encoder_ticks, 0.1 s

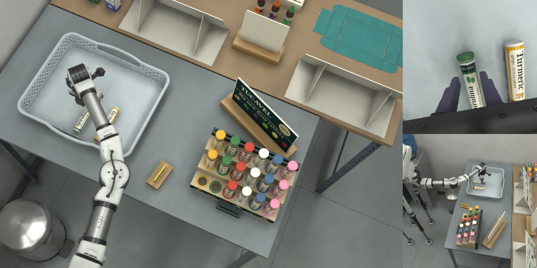R joints 9 87 -82 48 -98 94 52, 904 177 911, 0 0 -100, -23 -97 0, 35. Torso joints 646. Base. Camera 244 -262 2494, 37 1 -93, 19 -98 7
2147,3039,1118,2592,936,3118,2636,35,646,0,0,2048

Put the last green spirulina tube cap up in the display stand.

2148,3019,1108,2592,927,3096,2637,35,646,0,0,2048
